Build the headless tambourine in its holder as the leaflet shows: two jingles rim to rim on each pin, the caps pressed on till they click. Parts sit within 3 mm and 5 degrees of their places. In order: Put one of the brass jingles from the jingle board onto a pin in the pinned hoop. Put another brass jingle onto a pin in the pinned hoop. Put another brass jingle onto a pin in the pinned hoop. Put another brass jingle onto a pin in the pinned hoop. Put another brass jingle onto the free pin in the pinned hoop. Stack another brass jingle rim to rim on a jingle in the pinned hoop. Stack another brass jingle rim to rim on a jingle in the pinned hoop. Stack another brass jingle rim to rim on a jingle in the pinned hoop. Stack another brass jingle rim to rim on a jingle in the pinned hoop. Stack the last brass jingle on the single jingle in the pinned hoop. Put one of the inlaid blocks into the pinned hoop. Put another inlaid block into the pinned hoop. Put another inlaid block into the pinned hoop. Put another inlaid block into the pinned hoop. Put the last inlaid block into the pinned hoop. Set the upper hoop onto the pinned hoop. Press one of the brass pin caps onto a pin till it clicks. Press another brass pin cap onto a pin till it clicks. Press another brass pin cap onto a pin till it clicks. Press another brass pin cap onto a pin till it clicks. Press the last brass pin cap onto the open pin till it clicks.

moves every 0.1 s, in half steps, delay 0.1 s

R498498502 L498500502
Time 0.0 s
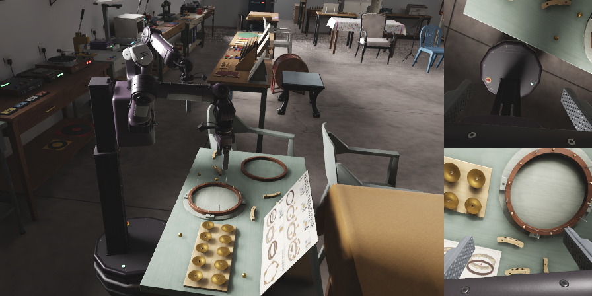C527 R507681568500600500480500598110e431606568 L462664676500600500520500402110e409588740

R498494502 L498496502
R498486502e504488500 L498486502e502488498
R496474502e502476500 L496476502e504476498
R496464502e504466500 L496466502e504466498
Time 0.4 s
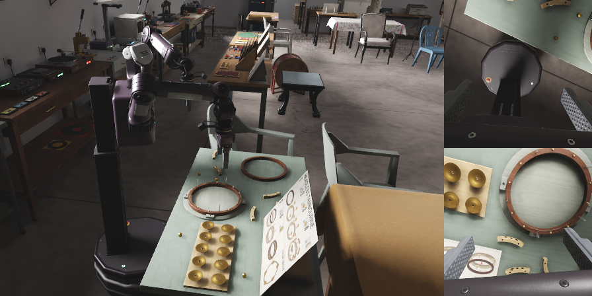C527 R507679568500600500480500598110e431604569 L462661676500600500520500402110e409587740

R496456502e504460502 L496458502e500460496
R498448502e504456506 L498448502e496456494
R498450502e504456504 L498450502e498458494
R498456502e504458502 L496456502e502458496
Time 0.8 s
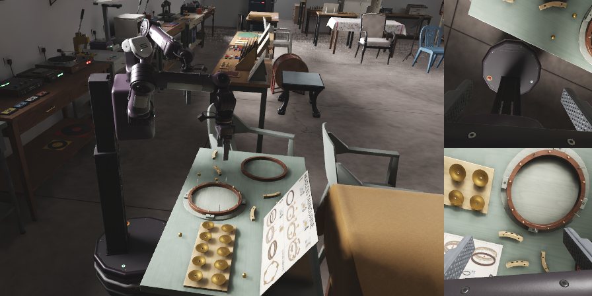C527 R507669568500600500480500598110e431596569 L462652676500600500520500402110e408579739

R498458502e504460500 L496460502e504460498
R496458502e504462500 L498460502e502460496
R496456502e504460500 L498458502e502460496
R498456502e504460502 L496456502e502460496
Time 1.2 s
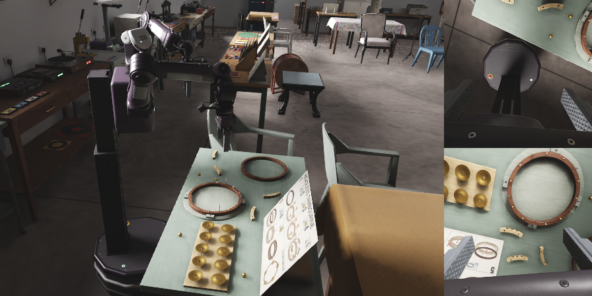C527 R507660568500600500480500598110e431586569 L462642676500600500520500402110e408570739

R498460502e504462500 L496460502e504460498
R496460502e504460500 L498462502e504460498
R498458502e504460500 L498460502e504460496
R498458502e504460500 L496460502e502460496
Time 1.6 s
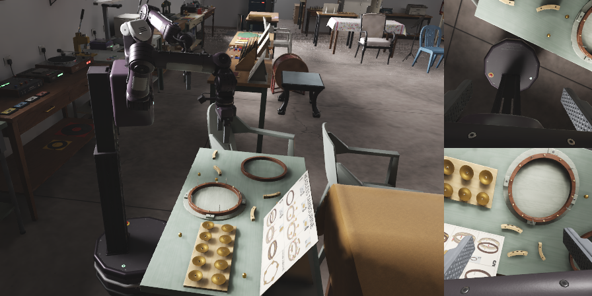C527 R507651568500600500480500598110e431577569 L462633676500600500520500402110e408561739

R496458502e504460500 L496460502e502460496
R496458502e504460500 L498458502e502460496
R496458502e504460500 L498458502e504460496
R498458502e504460502 L496458502e504460496
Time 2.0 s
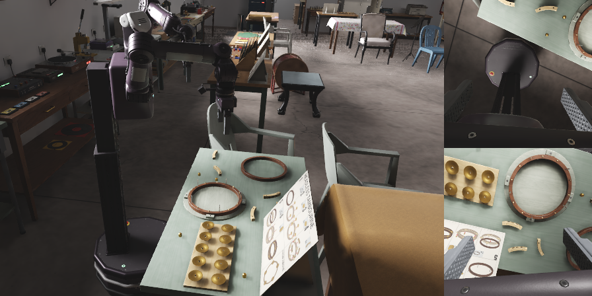C527 R507641568500600500480500598110e431568569 L462624676500600500520500402110e408552739

R498462502e504462500 L496462502e504462498
R496470502e504466496 L498472502e508462500
R496482502e504478496 L498484502e508474500
Le506490498
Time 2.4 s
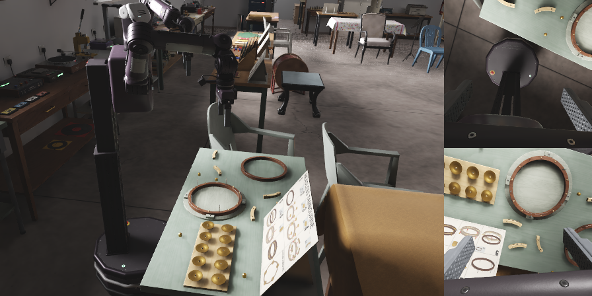C527 R507634568500600500480500598110e431560569 L462617676500600500520500402110e409543740

hold
hold
hold
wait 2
L498500500
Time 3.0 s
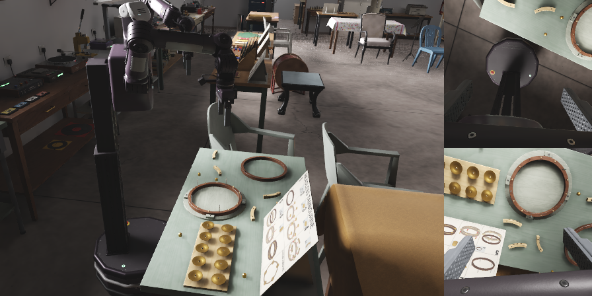C527 R507634568500600500480500598110e431559568 L462617676500600500520500402110e409542740

L500504498498500500500
L502508496496500498500
L504512494494500498500
L504514492494500498500
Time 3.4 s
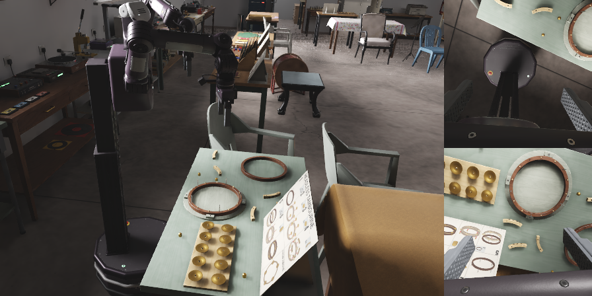C527 R507634568500600500480500598110e431559568 L463618674501600498520498402110e410542740

L507518488494500498500
L507522484490500497500
L507524480488498497500e539518516
L509524478488498497500e543522516
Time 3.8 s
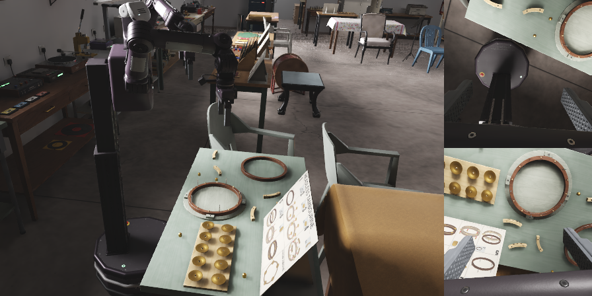C527 R507634568500600500480500598110e431559568 L465623671502600492520492402110e415544743

L511526475486498497500e543522516
L510528470482496497500e543526518
L508528466480494499500e545530520
L506526462478494499500e547534523
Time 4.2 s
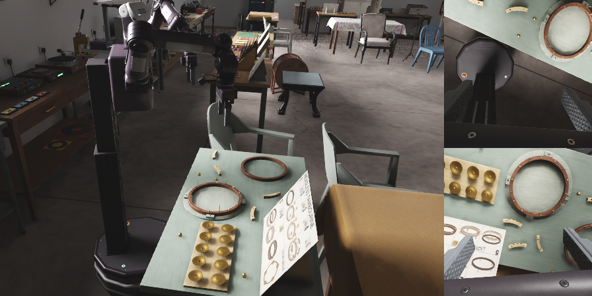C527 R507634568500600500480500598110e431559568 L468630665504598481522481404110e424549747

L506524460476492499500e549540525
L506524458472490499500e549544525
L506520454470488500500e549550527
L507514452468484502500e549556525
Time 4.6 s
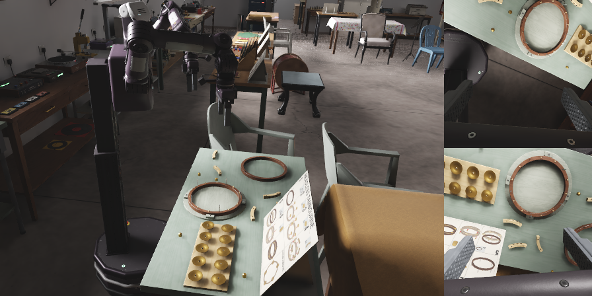C527 R507634568500600500480500598110e431559568 L470635655506593463529462412110e435558752

L505512452466482502500e547562526
L507506452464478504500e545566526
L508500454462476508500e541572526
L510496458460472508500e537578526
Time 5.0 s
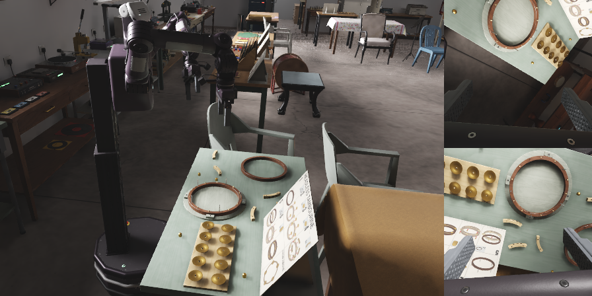C527 R507634568500600500480500598110e431559568 L472638643510580441543443430110e445571758

L514490463459468510500e533582526
L518486469457466514500e527586525
L523484477457464516500e521588525
L527480487457460518500e515592525
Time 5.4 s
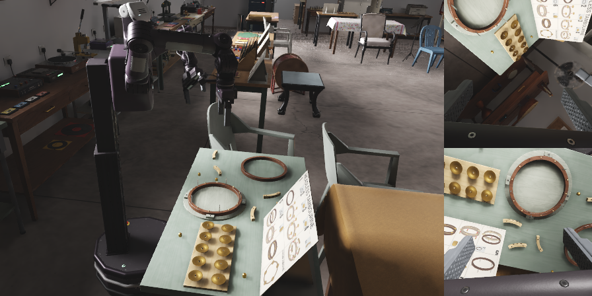C527 R507634568500600500480500598110e431559568 L476636635521559422563431464110e452588763

L532480498457458522500e509596520
L536482508457456524500e501596520
L537482516455454524500e495600518
L533476518455456526500e492596508
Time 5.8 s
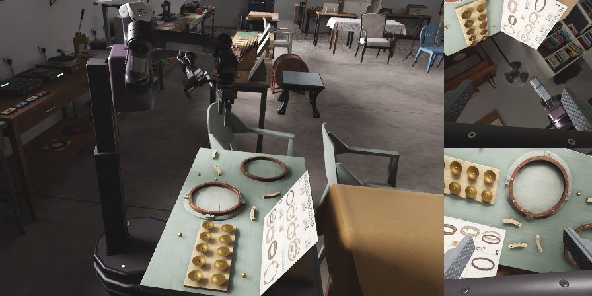C527 R507634568500600500480500598110e431559568 L484631635540538416579439510110e454609768

L529470520455460526500e488596501
L525460519453464526500e484598493
L521450521450468527500e483596485
L521438525446470527500e481592477
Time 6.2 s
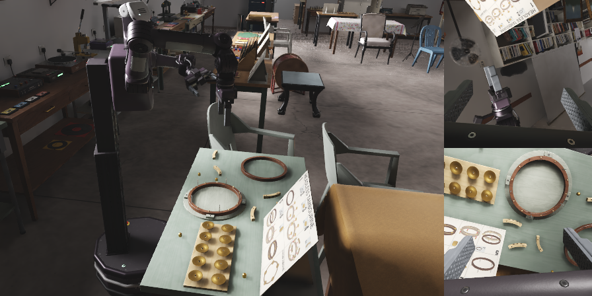C527 R507634568500600500480500598110e431559568 L491624639558519421580468551110e451630769

L524432533444470527500e480592471
L530432548444472527500e474588465
L537438564442472527500e464590460
L544452580442468529500e458586458
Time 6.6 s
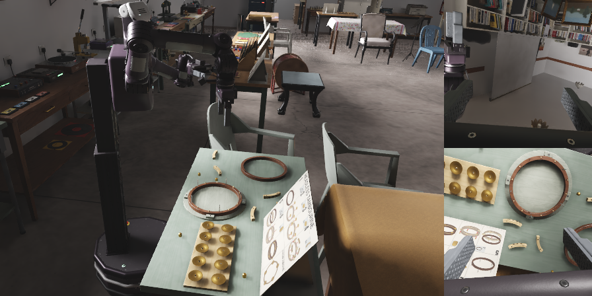C527 R507634568500600500480500598110e431559568 L498610648573502431568512572110e446650763

L547470597444466531500e452578457
L548490609446466533500e448572457
L548510621448464535500e444566457
L543530628450462535500e440560457
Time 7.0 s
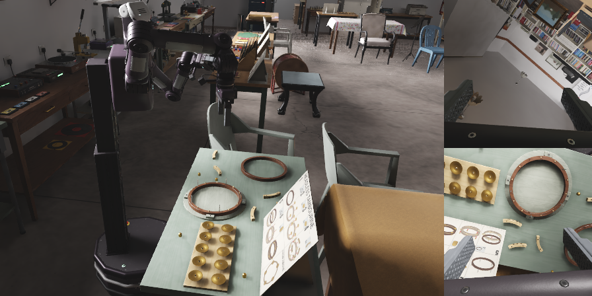C527 R507634568500600500480500598110e431559568 L510606670588499453539558571110e435668754

L537550632452462536500e436552459
L527568634454460538500e436544461
L515582633456460538500e436536465
L501594630460460536500e436530467
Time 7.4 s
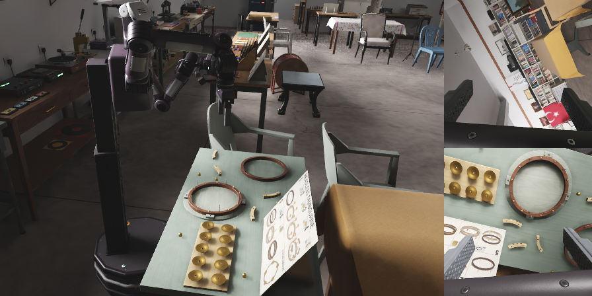C527 R507634568500600500480500598110e431559568 L518619699597514478499586550110e420681743

L489602626462460536500e436524469
L476608619464460536500e437518471
L464612612468462534500e439512475
L452612604472464535500
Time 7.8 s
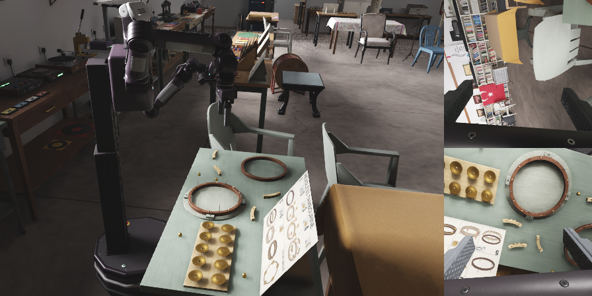C527 R507634568500600500480500598110e431559568 L515643726592538500462591518110e404687733

L443608595474464533500
L435604585474464531500
L430598576478466531500
L426590568480468529500
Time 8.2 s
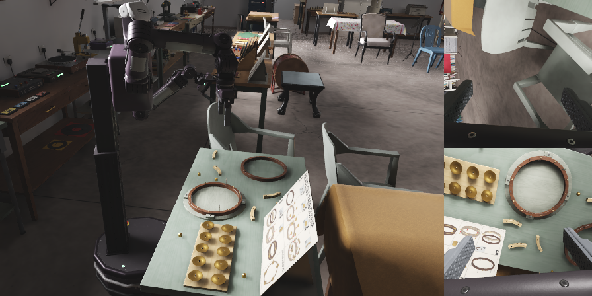C527 R507634568500600500480500598110e431559568 L503668746578561513440579487110e390689726

L425584560483470525500
L425574552485472523500
L425564546487474523500
L430556540489476519500
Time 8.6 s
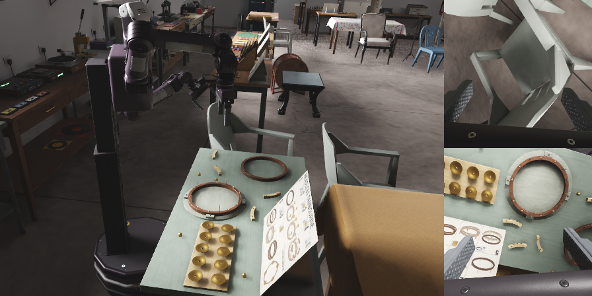C527 R507634568500600500480500598110e431559568 L486686758560577520432563463110e380688721

L436548533491480518500
L444540527491484516500
L453532522493486512500
L461524514495488510500
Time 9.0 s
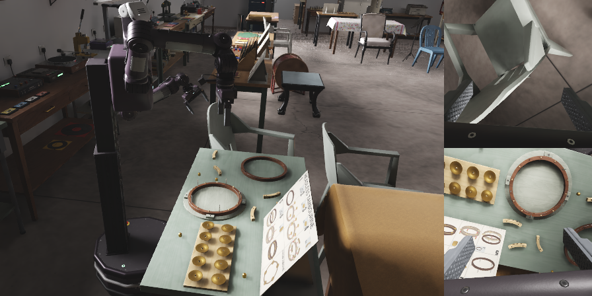C527 R507634568500600500480500598110e431559568 L474696765547585522431551449110e374686717

L471514511498492506500
L483508509498496504500
hold
L498500502500500500500
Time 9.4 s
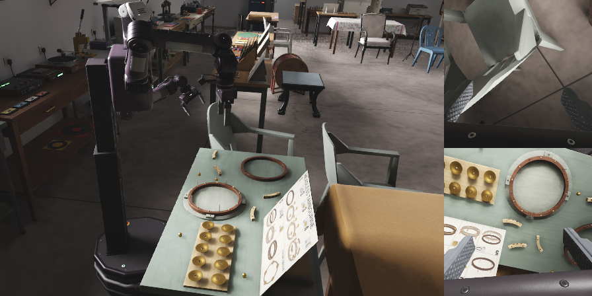C527 R507634568500600500480500598110e431559568 L469699767542588522431547444110e371685716

hold
hold
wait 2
L496500502
L496498504
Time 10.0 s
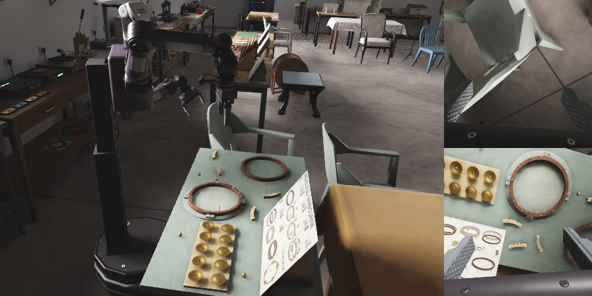C527 R507634568500600500480500598110e431559568 L469699767542588522431547445110e371685716

L496498504
hold
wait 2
R498500502
R500508502500498498500
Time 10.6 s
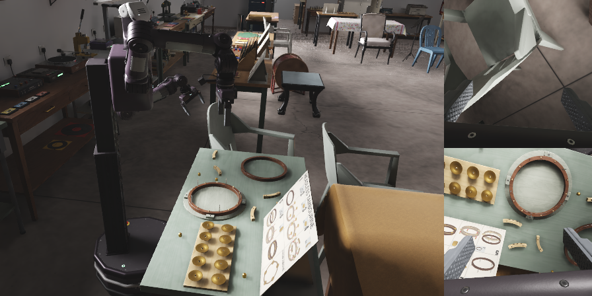C527 R507634568500600500480500598110e431559568 L468699767542588522431547445110e371685716

R504516502502494498500
R506522502502494498500
R508528504502492496500 L498500500
R510536509504490494500e509528474
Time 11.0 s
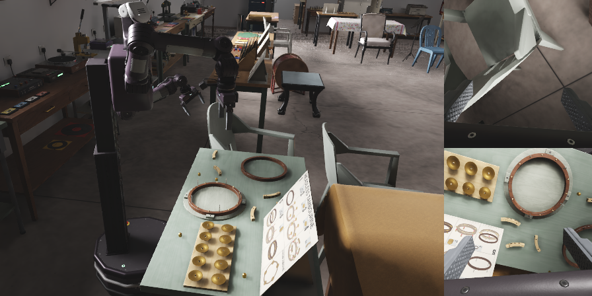C527 R509639568501600501476499597110e432561567 L468699767542588522431547445110e371685716

R512542509504490494500e512536471
R515548513504488492500e512538471
R519552517507486490500e510542470
R519556523507486488500e510548468
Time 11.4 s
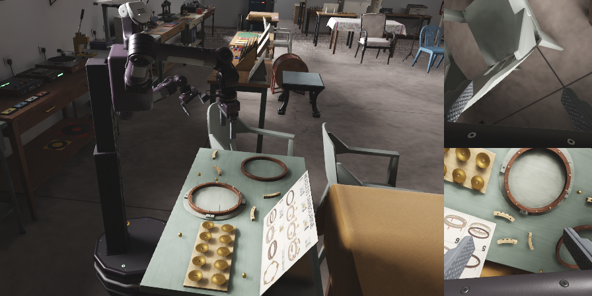C527 R512649571506600505467497594110e433568561 L468699767542588522431547445110e371685716

R520560529509488486500e510554466
R524562535511488485500e510560466
R526562541511488483500e508566468
R526562547513490481500e506572470
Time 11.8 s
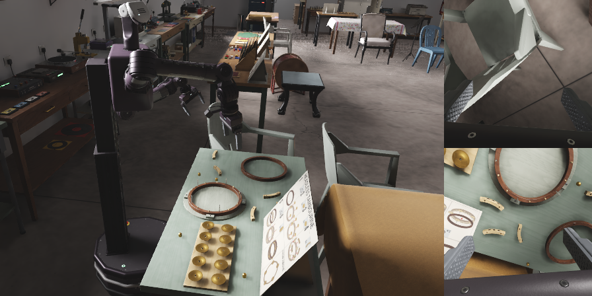C527 R518663577515598514458494590110e435579553 L468699767542588522431547445110e371685716

R527558554515492479500e503578472
R529554562515494477500e501586474
R528548568517496475500e497590478
R528540570517500473500e491592481
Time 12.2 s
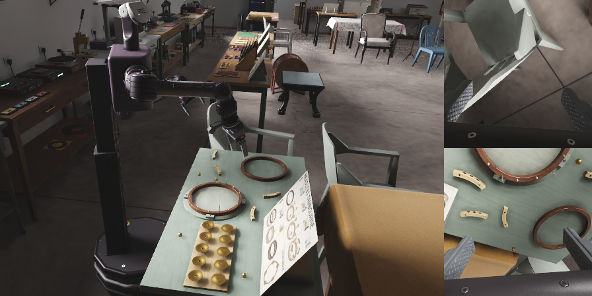C527 R525676589530592525451492587110e436597547 L468699767542588522431547445110e371685716

R530532570520506471500e491598489
R528522572521510473500e488598495
R526514569521512473500e482598501
R525508561521518473500e478604509
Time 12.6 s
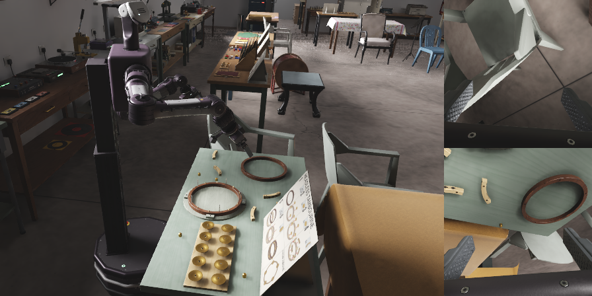C527 R533683605549579536454488588110e433617544 L468699767542588522431547445110e371685716

R525496553521524475500e475602517
R520490547523526477500e473600525
R516486537523530479500e468598532
R513486525523536485500e468596540
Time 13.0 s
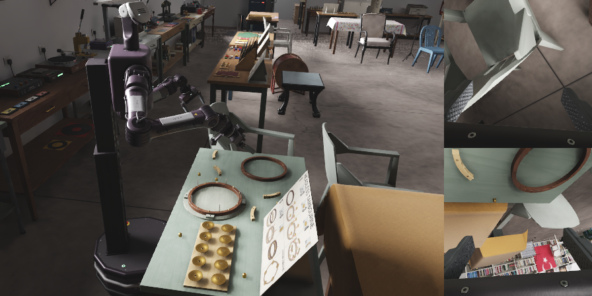C527 R538683616569562537468480593110e428640548 L468699767542588522431547445110e371685716

R509484515525538487500e466590546
R504486504524540491500e463584552
R496490494524542495500e461578558
R491492485524542499500e461572564
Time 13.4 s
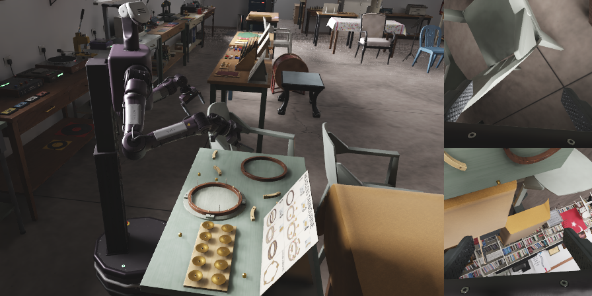C527 R540680618583550524494465593110e420660558 L468699767542588522431547445110e371685716

R483498479524542503500e460566568
R475506477524542507500e462558570
R469512474523542511500e464550572
R463516472523540513500e464540572
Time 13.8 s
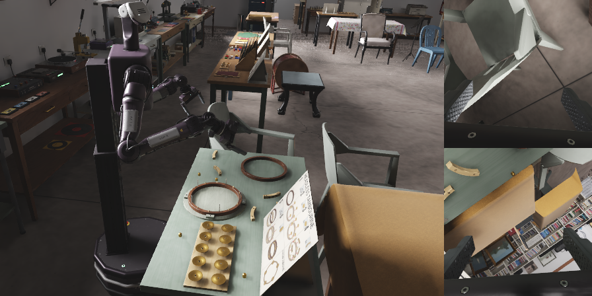C527 R536681613586551506525448582110e411675573 L468699767542588522431547445110e371685716

R457520476523538517500e466534572
R453524477523536519500e470530571
R451526481523534519500e472524567
R449528485523532519500e473518565
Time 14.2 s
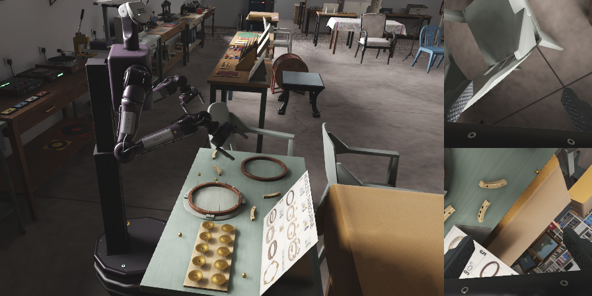C527 R527686607578562493553440560110e403683589 L468699767542588522431547445110e371685716

R448528491523530521500e475512561
R446528495521526521500
R448526499519522519500
R452522501519520519500
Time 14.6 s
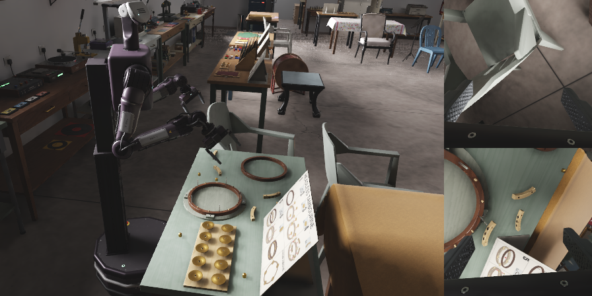C527 R515693606565575489573442536110e397686604 L468699767542588522431547445110e371685716

R456520504517518517500
R460518506515516515500
R464514506515512513500
R468510506513510511500e494500534
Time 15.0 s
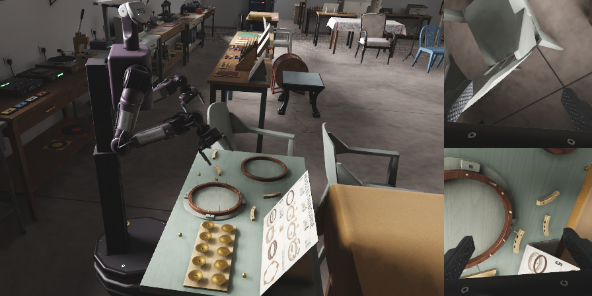C527 R506697607554584492583448518110e393686614 L468699767542588522431547445110e371685716

R474508507509508511500e495500512
R480506505506506508500
R488504501504504504500
R494502500
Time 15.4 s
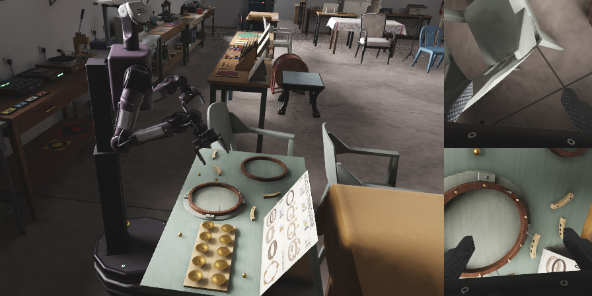C527 R501699608548588495587453510110e392685619 L468699767542588522431547445110e371685716

hold
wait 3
R496498498
hold
R498498500
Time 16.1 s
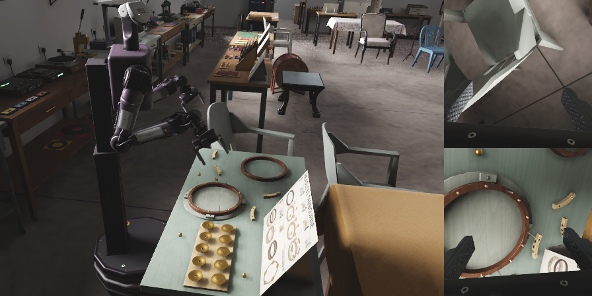C527 R501699608548588496588453510110e391685620 L468699767542588522431547445110e371685716

hold
R498498500
R500498498502500500460
R513502491502502502460
R531506482502502504460
